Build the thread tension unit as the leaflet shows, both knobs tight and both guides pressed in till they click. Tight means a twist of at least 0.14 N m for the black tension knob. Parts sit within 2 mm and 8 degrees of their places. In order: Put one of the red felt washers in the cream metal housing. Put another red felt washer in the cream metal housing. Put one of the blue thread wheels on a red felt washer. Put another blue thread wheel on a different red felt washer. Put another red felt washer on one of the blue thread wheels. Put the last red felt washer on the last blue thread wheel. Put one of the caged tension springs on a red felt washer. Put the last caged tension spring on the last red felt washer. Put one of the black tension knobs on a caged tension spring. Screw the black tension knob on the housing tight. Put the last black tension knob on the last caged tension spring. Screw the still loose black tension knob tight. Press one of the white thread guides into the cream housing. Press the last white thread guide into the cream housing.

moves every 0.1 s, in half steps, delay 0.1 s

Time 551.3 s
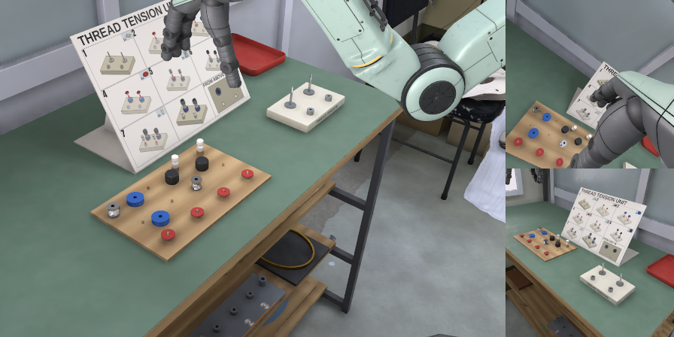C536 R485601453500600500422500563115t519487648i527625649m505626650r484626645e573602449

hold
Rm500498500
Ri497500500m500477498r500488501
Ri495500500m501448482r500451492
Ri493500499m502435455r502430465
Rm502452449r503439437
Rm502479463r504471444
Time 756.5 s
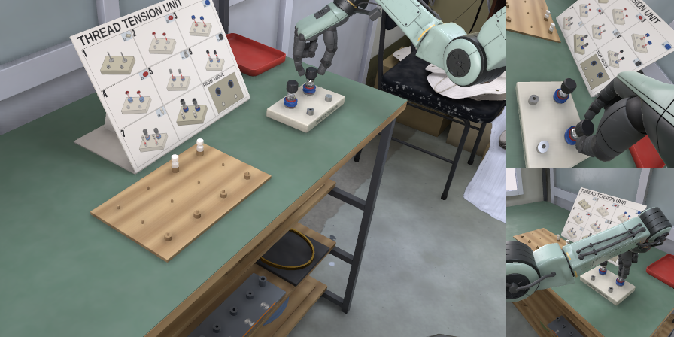C536 R545659573500600500401500486018t516530649i525580650m508554584r487550574e618618511

Rt491509500i509492500
Rt500510499i501491499
Rt506510499i495490498
Rt508509499i494490498
Rt507505500i495494498
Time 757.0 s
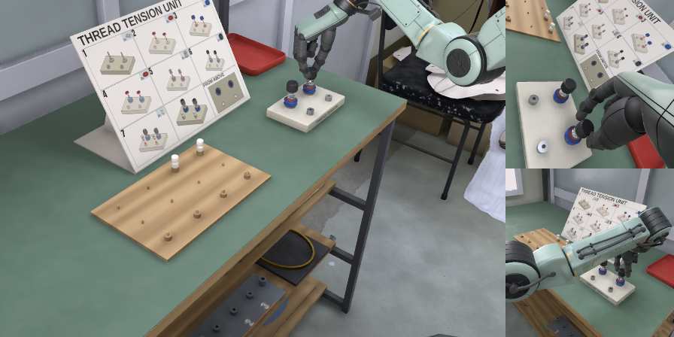C536 R545659573500600500401500486001t503541649i538569650m508554584r487550574e618618511

Rt508504500i495495498
Rt509503499i494496497
Rt511503499i494496498
Rt511504498i493496497
Rt512505498i493495497
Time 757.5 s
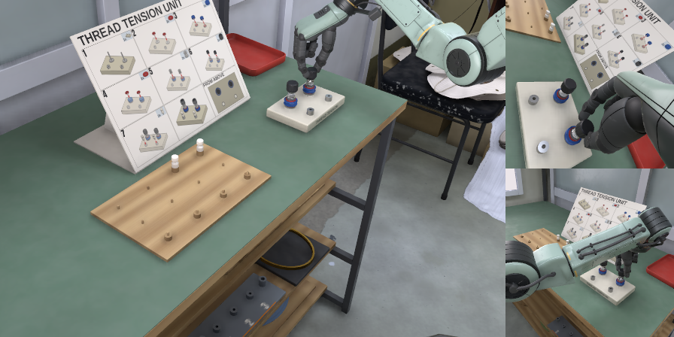C536 R545659573500600500401500486005t508538649i533572650m508554584r487550574e618618511

Rt512506498i493494498
Rt511507498i494493498
hold
Rt503498500i497503500
Rt501496500i499505500
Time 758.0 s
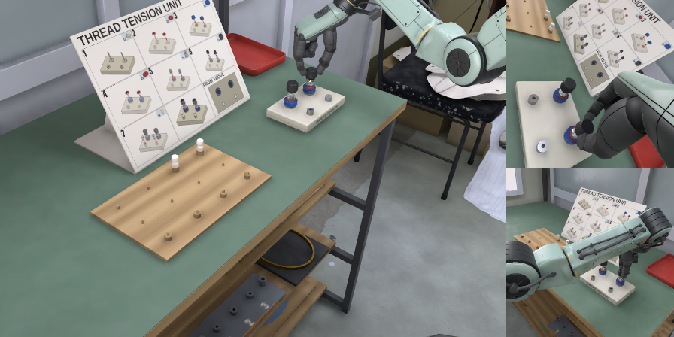C536 R545659574500600500401500486012t519534649i522575650m508554584r487550574e618618511

Rt499496500i501505500
Rt493498500i507502500
Rt486503500i513497500
Rt483508500i516493500
Rt488510500i512491500
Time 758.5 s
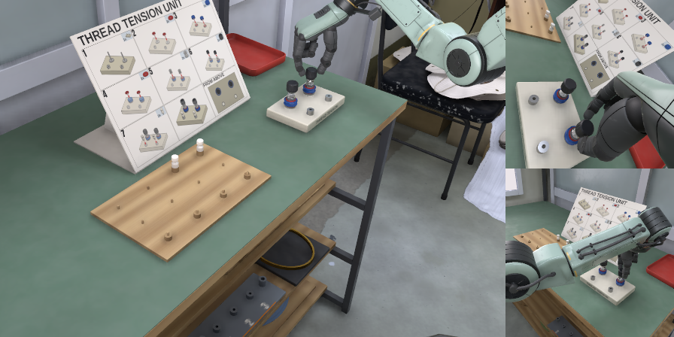C536 R545659573500600500401500486017t513530649i528579650m508554584r487550574e618618511

Rt496509499i504492499
Rt504510499i497491498
Rt508510499i494490498
Rt508505500i495494498
Rt508504500
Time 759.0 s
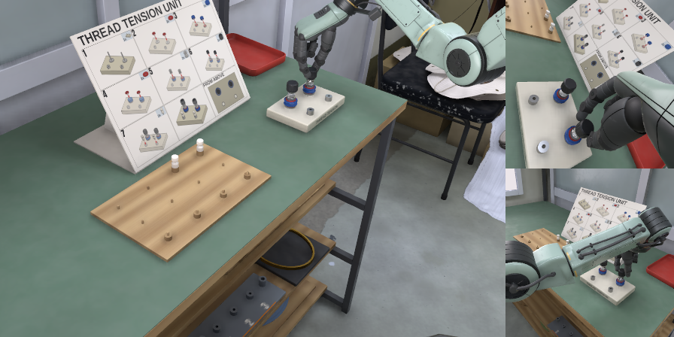C536 R545659573500600500401500486000t503542649i537569649m508554584r487550574e618618511

Rt509503500i495495498
Rt510503499i494496498
Rt511503499i493496498
Rt512504498i492496497
Rt512506498i492495497
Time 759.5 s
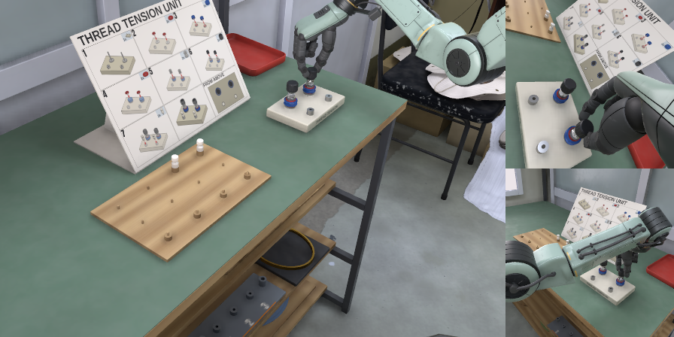C536 R545659573500600500401500486006t508538649i532572650m508554584r487550574e618618511

Rt511507498i493494498
Rt509508498i495493498
Rt505499500i497501500
Rt503496500i499504500
Rt501496500i500505500
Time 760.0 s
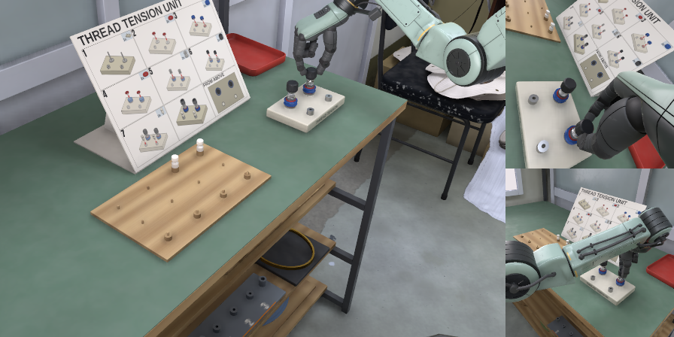C536 R545659574500600500401500486012t518533649i521576650m508554584r487550574e618618511

Rt496497500i504504500
Rt489501500i511500500
Rt484506500i516494500
Rt485509500i515491500
Rt492509500i507491500
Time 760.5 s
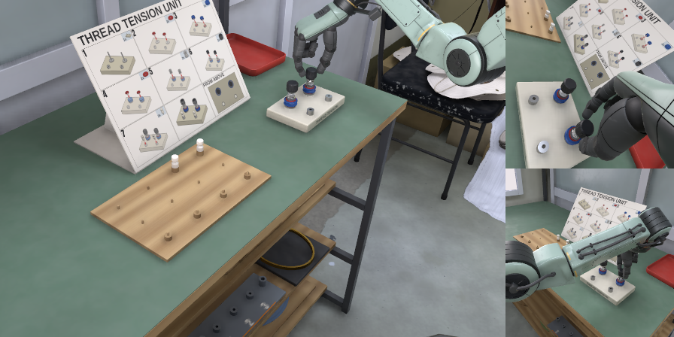C536 R545659573500600500401500486016t510531649i532579650m508554584r487550574e618618511

Rt501510499i499491499
Rt507510499i494490498
Rt509507500
R500500500t508504500i496494498
Rt508504500i495495498
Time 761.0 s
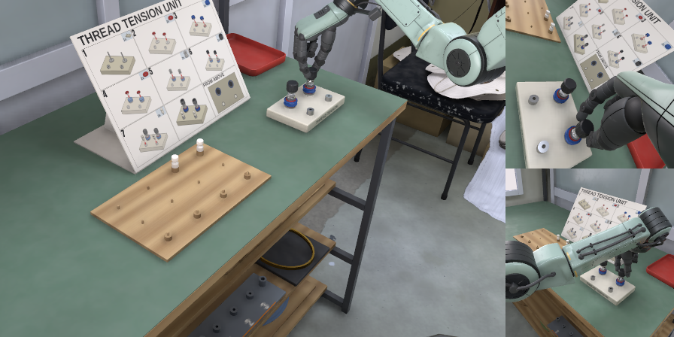C536 R545659573500600500401500486000t504542649i537569650m508554584r487550574e618618511

Rt509504499i494496498
Rt510504499i493496498
Rt511504498i492496497
Rt512505498i492495497
Rt512506498i493494497
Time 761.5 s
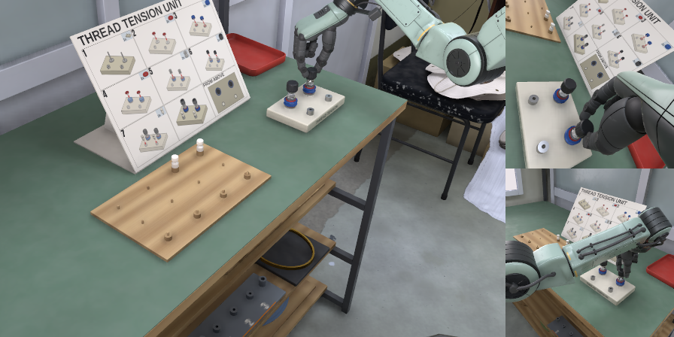C536 R545659573500600500401500486007t510537649i530573650m508554584r487550574e618618511

Rt511508498i495493498
Rt505499500i496501500
Rt503498500i498503500
Rt502496500i500505500
Rt499497500i502504500
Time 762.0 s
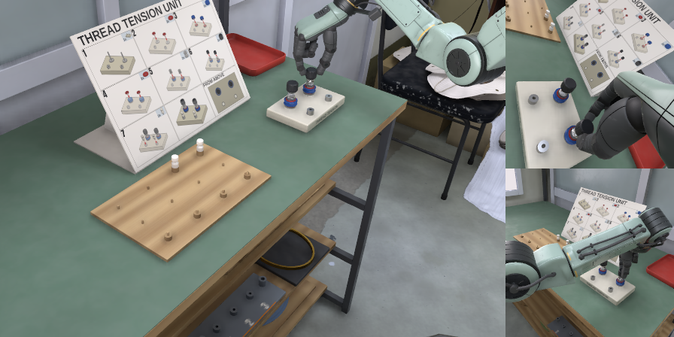C536 R545659573500600500401500486014t519532649i521577650m508554584r487550574e618618511

Rt492499500i509501500
Rt485504500i514496500
Rt483508500i516492500
Rt489509500i510491500
Rt497510499i502491499
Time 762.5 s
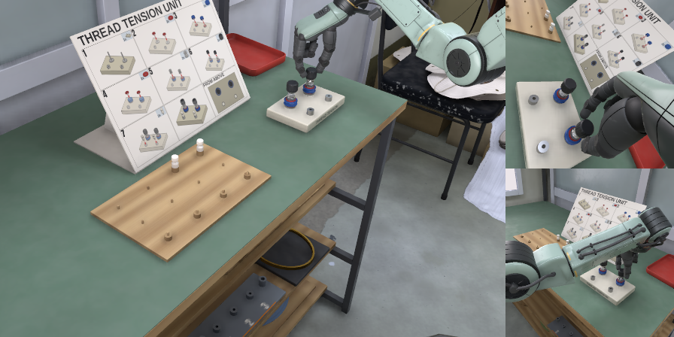C536 R545659573500600500401500486013t506533650i535577650m508554584r487550574e618618511

Rt505510499i496491498
Rt508510499i494491498
Rt508505500i495494499
Rt508504500i495495498
Rt509503500i495495498
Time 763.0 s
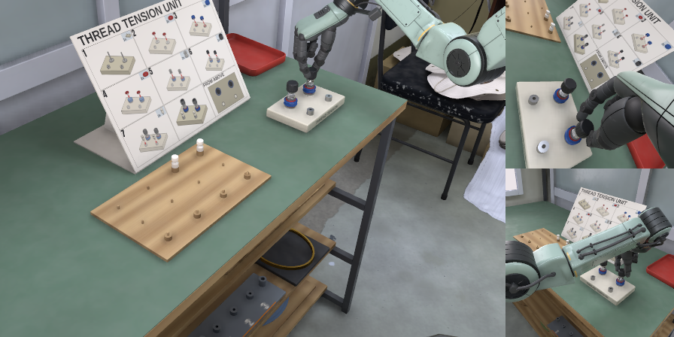C536 R545659573500600500401500486000t504542649i536569650m508554584r487550574e618618511

Rt510503499i494496497
Rt511504498i493496497
Rt512504498i492496497
Rt512506498i492494498
Rt511507498i494493498
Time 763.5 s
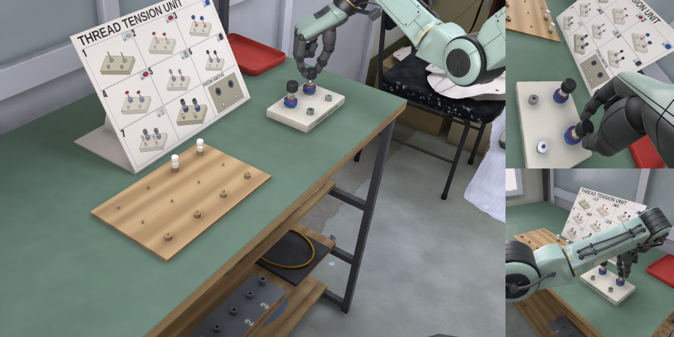C536 R545659573500600500401500486009t511536649i529574650m508554584r487550574e618618511

Rt509508498i496493498
Rt504499500i497502500
Rt503496500i499505500
Rt501496500i501505500
R500500498t495498500i506503500
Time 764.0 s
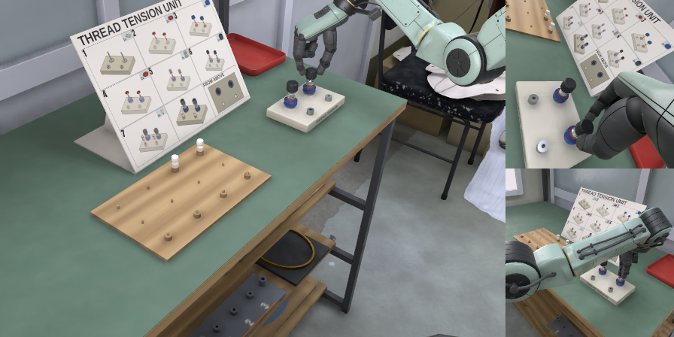C536 R545659574500600500401500486015t519532649i521577650m508554584r487550574e618618511

Rt487502500i512498500
Rt483507500i516493500
Rt485509500i513492500
Rt494509499i505492499
Rt503510499i498491498
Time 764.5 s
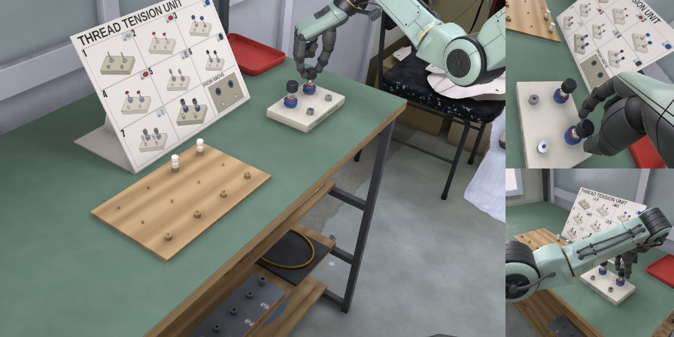C536 R545659573500600500401500486010t503535650i538575650m508554584r487550574e618618511

Rt508510499i494490498
Rt508505500i495493499
Rt508504500
Rt509503500i496495498
Rt509503499i494496497
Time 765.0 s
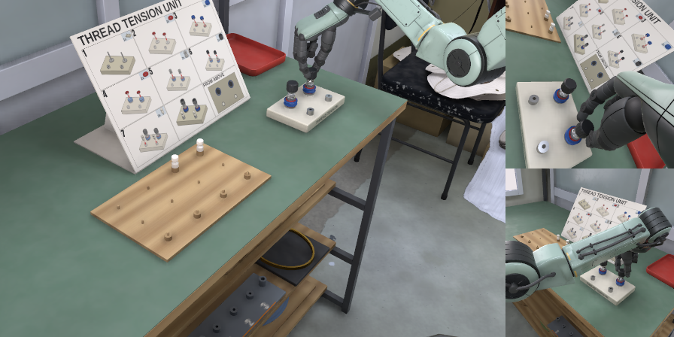C536 R545659573500600500401500486001t504541649i536569650m508554584r487550574e618618511

Rt511503498i493496497
Rt512504498i492496497
Rt512505498i492495498
Rt511507498i493494498
Rt510508498i495493498
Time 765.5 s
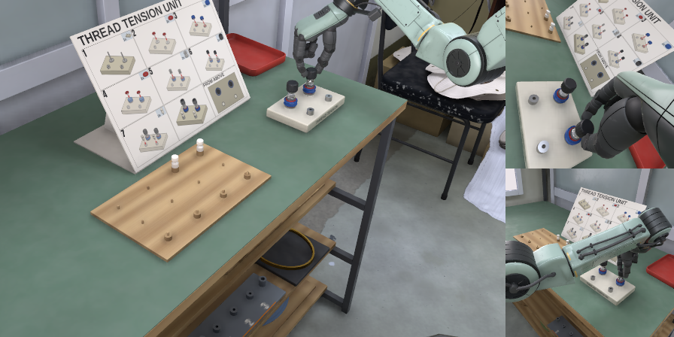C536 R545659573500600500401500486010t513535649i527574650m508554584r487550574e618618511

Rt505500500i497501500
Rt503497500i499504500
Rt502496500i500505500
Rt498497500i503504500
Rt490500500i509500500
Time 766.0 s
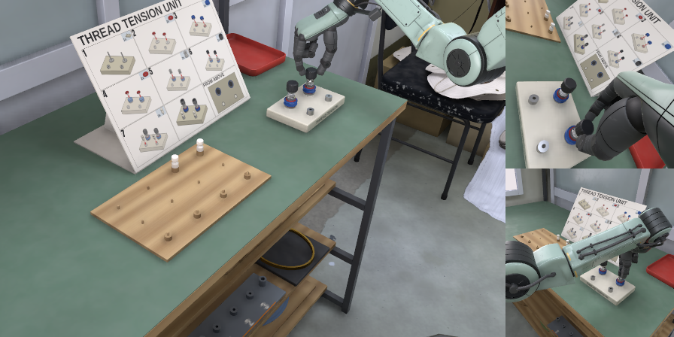C536 R545659573500600500401500486016t520531649i521579650m508554584r487550574e618618511

Rt484505500i515495500
Rt484509500i516492500
Rt491509500i509492500
Rt500510500i501491499
Rt506510499i495490498
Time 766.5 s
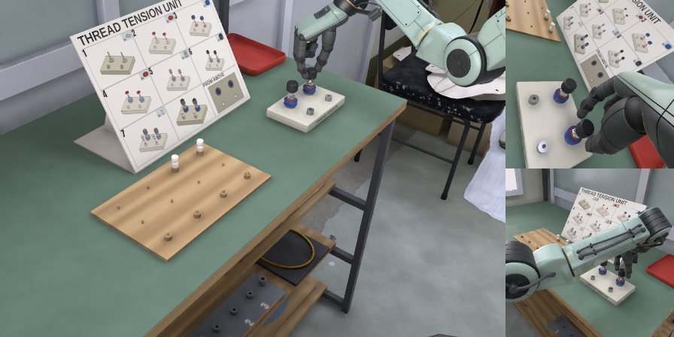C536 R545659573500600500401500486008t502537649i539573650m508554584r487550574e618618511

Rt508509499i494490498
Rt507505500i495494499
Rt508504500i495495498
Rt509503499i494496497
Rt511503499i494496497
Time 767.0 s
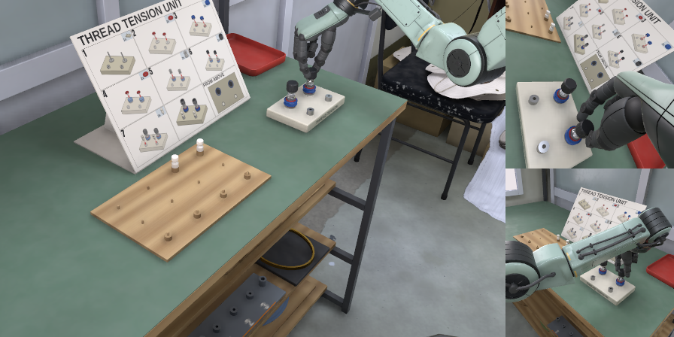C536 R545659573500600500401500486002t505541649i535569650m508554584r487550574e618618511

Rt512504498i493496497
Rt512505498i493495498
Rt512506498i493495498
Rt511508498i494493498
Ri496493498
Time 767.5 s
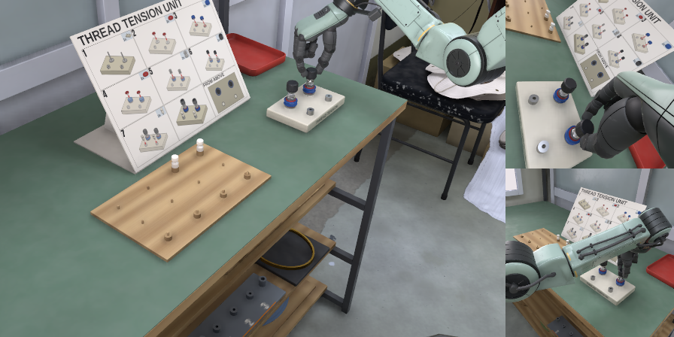C536 R545659573500600500401500486011t514534649i526575650m508554584r487550574e618618511

Rt503498500i497503500
Rt502496500i499505500
Rt499496500i501505500
Rt493498500i507502500
Rt486503500i513497500
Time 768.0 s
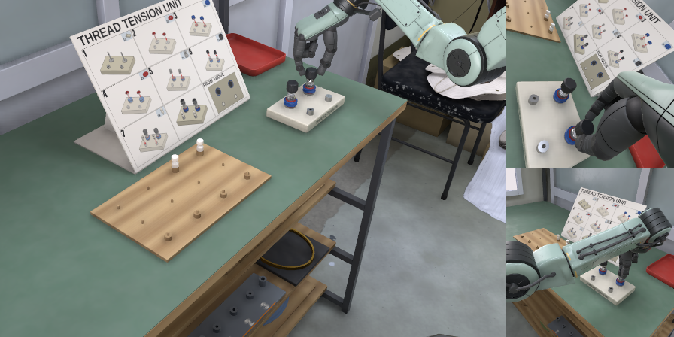C536 R545659573500600500401500486017t520530649i521579650m508554584r487550574e618618511

Rt483508500i516493500
Rt488510500i512491500
Rt496510499i504492499
R500500500t504510499i497491498
Rt508510499i494490498
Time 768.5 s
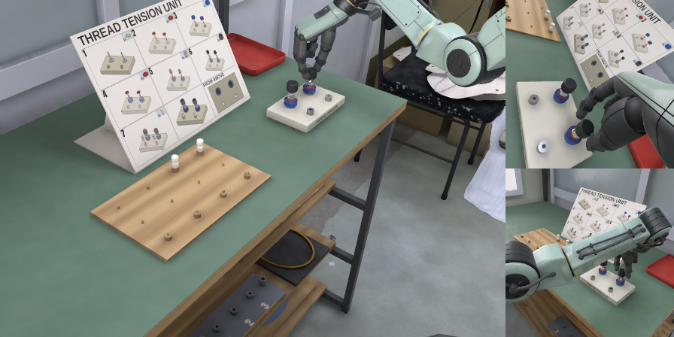C536 R545659573500600500401500486005t501539649i539571650m508554584r487550574e618618511

Rt508505500i495494499
Rt508504500
Rt509503500i495495498
Rt510503499i494496497
Rt511503498i493496497
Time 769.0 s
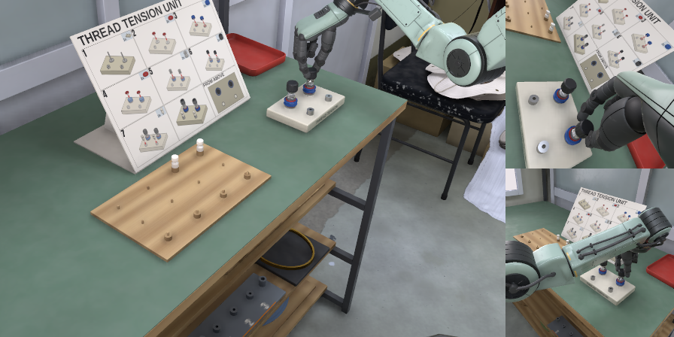C536 R545659573500600500401500486002t505540649i535570650m508554584r487550574e618618511

Rt512504498i492496497
Rt512506498i493495498
Rt512507498i494494498
Ri496493498
Rt505499500i496502500
